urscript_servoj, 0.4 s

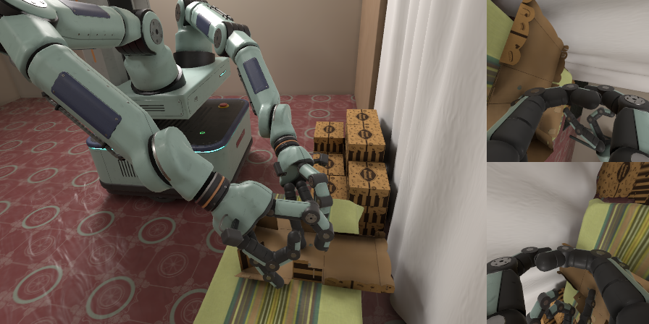R joints 92 56 54 89 -9 14 96, 572 -721 318, 77 1 -64, -63 -11 -77, 47, tips 0 -36 165, 15 -25 119, -15 91 178. L joints -49 108 3 30 138 6 25, 584 -588 283, 41 -80 -44, 29 -35 89, 43, tips 0 36 165, 15 25 119, -15 -84 181. Torso joints 9. Camera 589 -1109 723, -24 84 -49, 97 23 -9
servoj([1.6065, 0.9764, 0.9349, 1.5553, -0.1583, 0.2373, 1.6730]) # right
rq_move(177) # right
set_thumb([0.000, -0.036, 0.165]) # right
set_index([0.015, -0.025, 0.119]) # right
set_middle([-0.015, 0.091, 0.178]) # right
servoj([-0.8534, 1.8871, 0.0483, 0.5262, 2.4003, 0.1123, 0.4398]) # left
rq_move(184) # left
set_thumb([0.000, 0.036, 0.165]) # left
set_index([0.015, 0.025, 0.119]) # left
set_middle([-0.015, -0.084, 0.181]) # left
set_torso([0.009])

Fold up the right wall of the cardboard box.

servoj([1.6188, 0.9109, 0.9430, 1.6804, -0.1039, 0.1500, 1.7183]) # right
rq_move(176) # right
set_index([0.015, -0.025, 0.120]) # right
set_middle([-0.015, 0.090, 0.178]) # right
servoj([-0.8528, 1.8999, 0.0491, 0.5108, 2.3982, 0.1126, 0.4391]) # left
rq_move(178) # left
set_middle([-0.015, -0.091, 0.178]) # left
